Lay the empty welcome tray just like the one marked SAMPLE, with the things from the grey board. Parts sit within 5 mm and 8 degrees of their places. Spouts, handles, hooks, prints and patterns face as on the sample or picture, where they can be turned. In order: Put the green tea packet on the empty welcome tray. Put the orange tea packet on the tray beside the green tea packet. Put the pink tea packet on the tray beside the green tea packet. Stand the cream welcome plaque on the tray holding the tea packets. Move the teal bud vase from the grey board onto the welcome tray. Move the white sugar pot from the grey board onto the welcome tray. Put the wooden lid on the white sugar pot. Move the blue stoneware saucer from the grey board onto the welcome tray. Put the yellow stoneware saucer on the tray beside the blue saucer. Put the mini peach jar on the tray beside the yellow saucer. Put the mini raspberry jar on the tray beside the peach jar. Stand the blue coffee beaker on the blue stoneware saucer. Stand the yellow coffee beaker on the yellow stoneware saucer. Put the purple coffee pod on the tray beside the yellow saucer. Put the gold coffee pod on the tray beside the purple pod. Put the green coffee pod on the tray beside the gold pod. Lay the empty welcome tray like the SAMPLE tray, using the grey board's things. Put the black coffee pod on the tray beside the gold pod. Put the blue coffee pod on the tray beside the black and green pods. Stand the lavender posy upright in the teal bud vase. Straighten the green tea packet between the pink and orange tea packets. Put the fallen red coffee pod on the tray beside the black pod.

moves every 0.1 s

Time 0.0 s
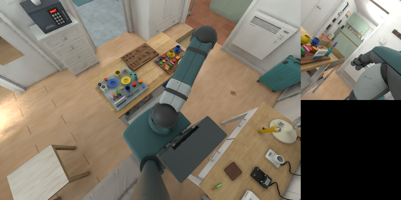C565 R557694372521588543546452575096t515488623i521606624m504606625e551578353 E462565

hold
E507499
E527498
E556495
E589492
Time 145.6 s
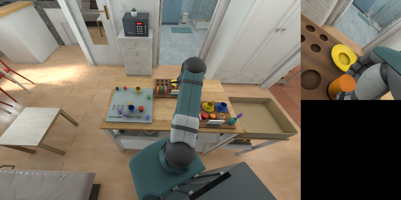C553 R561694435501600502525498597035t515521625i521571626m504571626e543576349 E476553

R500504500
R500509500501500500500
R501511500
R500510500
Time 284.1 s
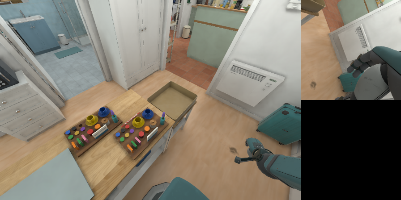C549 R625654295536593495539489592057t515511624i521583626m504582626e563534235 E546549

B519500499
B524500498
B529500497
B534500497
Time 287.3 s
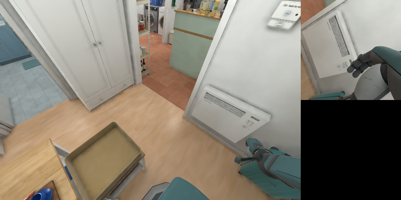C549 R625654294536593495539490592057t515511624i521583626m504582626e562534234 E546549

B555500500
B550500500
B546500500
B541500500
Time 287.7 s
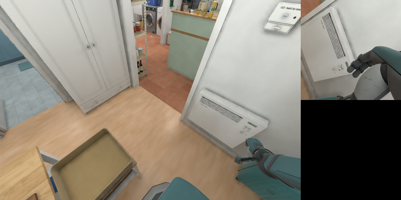C549 R625654294536593495539490592057t515511624i521583626m504582626e564534235 E546549

B536500500
B531500500
B526500500
B521500500
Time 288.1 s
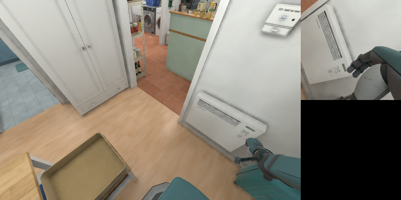C549 R625654294536593495539490592057t515511624i521583626m504582626e562534234 E546549

B516500500
B511500501
B506500501
B503500503
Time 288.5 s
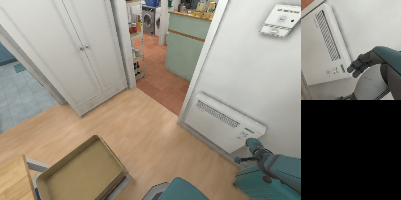C549 R625654294536593495539490592057t515511624i521583626m504582626e562534234 E546549

B505500508
B510500515
B517500522
B522500529
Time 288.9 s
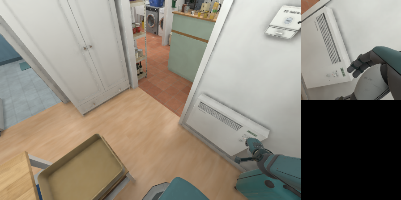C549 R625654295536593495539489592057t515511624i521583626m504582626e563534234 E546549

R500500501 B527501536
B532501543
R500500501500499500500 B537501548
B541502553
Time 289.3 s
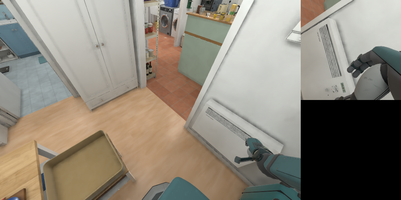C549 R625654295536593495539489592057t515511624i521583626m504582626e563534234 E546549

B545502561
R499500500500500500500 B549503566
B554503570
B557504574
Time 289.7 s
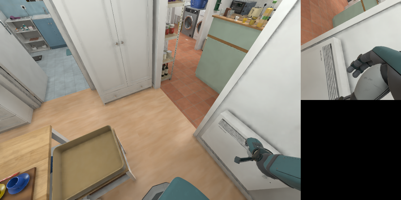C549 R625654295536593495538489592057t515511624i521583626m504582626e562534234 E546549

R500500501 B560504578
B561505581
B563505583
B566505586
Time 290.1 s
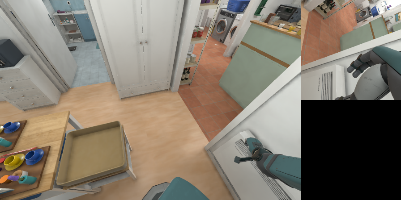C549 R625654295536593496538489592057t515511624i521583626m504582626e562534234 E546549

B568506587
B568506589
B568506589
B568506588
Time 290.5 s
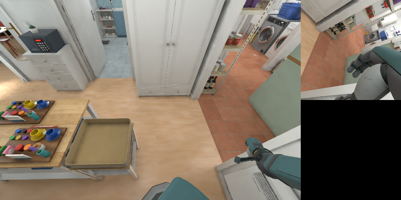C549 R625654295536593495538490592057t515511624i521583626m504582626e562534234 E546549

B568506588
B568506587
B567506586
B564506583
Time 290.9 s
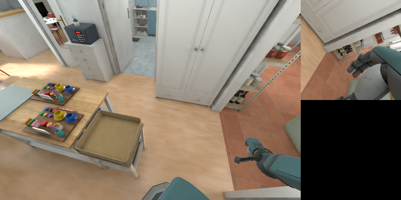C549 R625654295536593495538490592057t515511624i521583626m504582626e562534234 E546549

B562505580
B559505576
B556505573
B554505571
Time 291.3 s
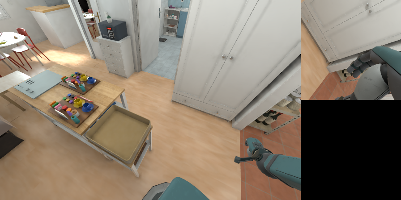C549 R625654295536593495538490592057t515511624i521583626m504582626e562534234 E546549

B551504564
R500500500 B547503558
B542503552
B537503547
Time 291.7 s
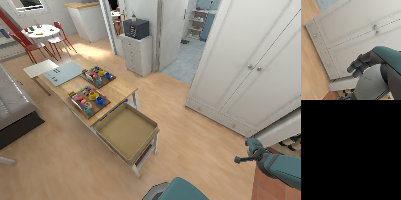C549 R625654295536593495538490592057t515511624i521583626m504582626e562534234 E546549

B532502540
B528502531
R500500499 B522501524
B517501518
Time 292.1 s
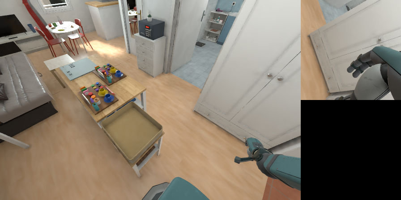C549 R625654295536593495538490592057t515511624i521583626m504582626e562534234 E546549

B512501513
R500499499 B507501508
hold
hold
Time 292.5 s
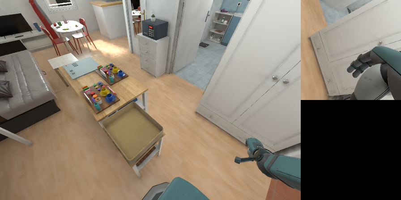C549 R625654294536593495538490592057t515511624i521583626m504582626e562534234 E546549

hold
hold
hold
hold
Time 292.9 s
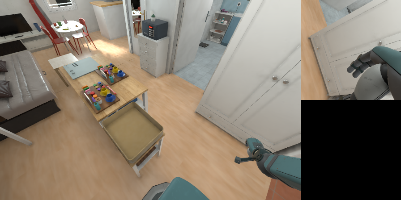C549 R625654294536593495538490592057t515511624i521583626m504582626e562534234 E546549

hold
hold
hold
B500500500
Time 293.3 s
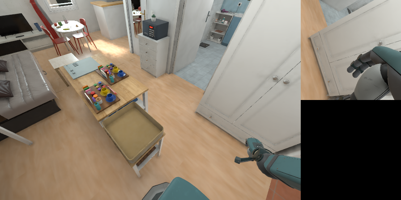C549 R625654294536593495538490592057t515511624i521583626m504582626e562534234 E546549

B505500500
B515500500
B528500498
B540499492
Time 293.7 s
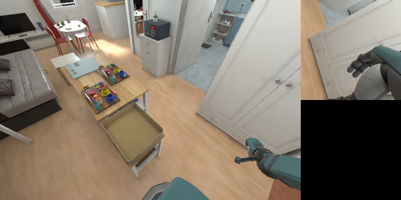C549 R625654295537593495538489592057t515511624i521583626m504582626e561534233 E546549

B550499490
B558499491
B564498493
B569498493
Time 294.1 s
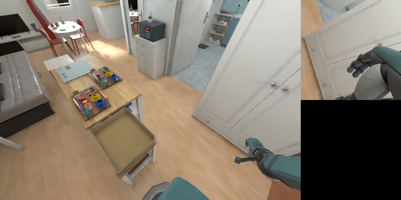C549 R625654294537593495538490592057t515511624i521583626m504582626e560534232 E546549

B570498496
B569498498
B565498499
B560498500
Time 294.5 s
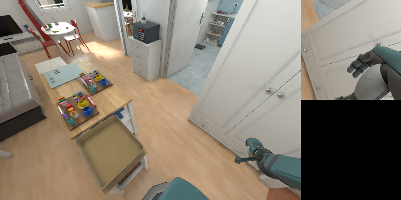C549 R625654294536593495538490592057t515511624i521583626m504582626e560534232 E546549

B553499502
B543499502
B533499502
B521499501
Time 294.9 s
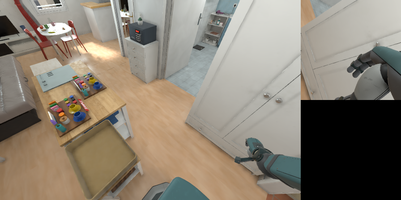C549 R625654294536593495538490592057t515511624i521583626m504582626e561534233 E546549

hold
B504499505
B508499510
B517499517
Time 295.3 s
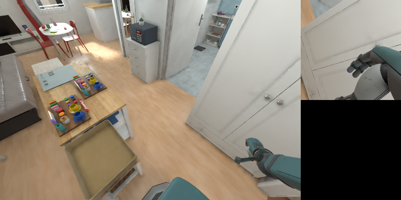C549 R625654295537593495538489592057t515511624i521583626m504582626e563534234 E546549

B524499524
B530500531
R499500500 B536500538
B543501544
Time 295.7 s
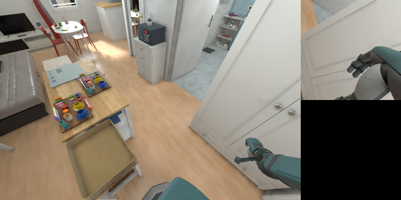C549 R625654295537593495538489592057t515511624i521583626m504582626e562534233 E546549

B548501549
B554502556
B558503560
R500500501 B563504565
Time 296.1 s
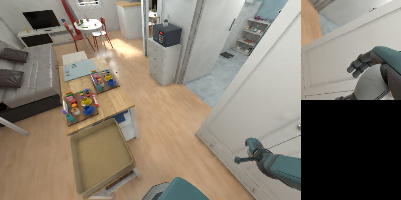C549 R625654295536593495538489592057t515511624i521583626m504582626e561534232 E546549

B567504567
R500500501 B570505569
B572505571
B575506573
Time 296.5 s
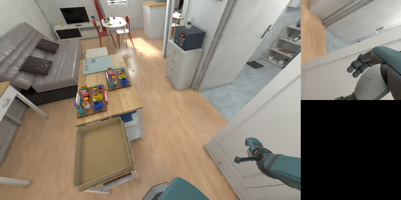C549 R625654295536593496538489592057t515511624i521583626m504582626e560534231 E546549

B577506574
B578506574
B579506573
B579506573
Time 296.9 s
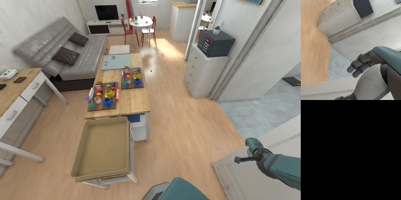C549 R625654295536593495538490592057t515511624i521583626m504582626e560534231 E546549

B577506572
B575506569
B574506568
B571505564
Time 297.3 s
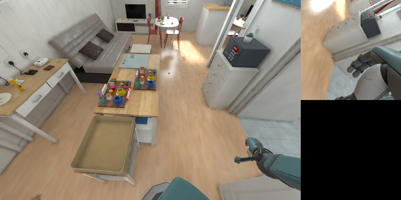C549 R625654295536593495538490592057t515511624i521583626m504582626e560534231 E546549

B569505561
B565504558
B560504556
B555504551
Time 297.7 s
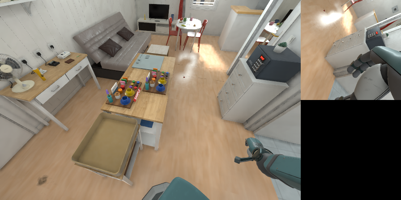C549 R625654295536593495538490592057t515511624i521583626m504582626e561534231 E546549

B550503546
B545503539
B539502534
B533502528
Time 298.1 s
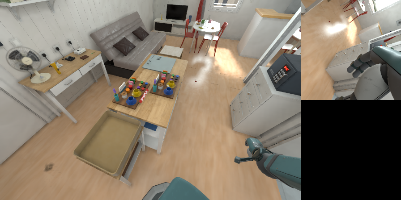C549 R625654295536593495538490592057t515511624i521583626m504582626e561534232 E546549

B526502521
R500499499 B519501515
B512501508
B506501503
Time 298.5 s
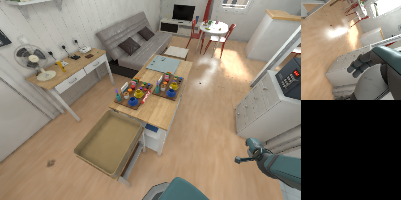C549 R625654295536593495538490592057t515511624i521583626m504582626e562534234 E546549

B503501503
R500500499 B506501503
B511501504
B517501503
